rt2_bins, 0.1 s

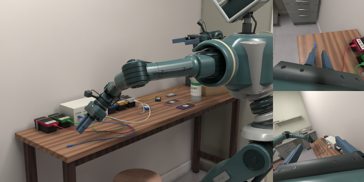R 410 -72 372, 38 92 -7, 92 -38 -5, 110. L 472 528 63, 28 64 -71, 91 -40 0, 22. Base. Camera -687 1433 599, 66 -71 -25, -73 -68 0

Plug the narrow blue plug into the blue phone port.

0 128 128 128 128 128 128 0 127 131 124 128 128 136 204 128 128 128
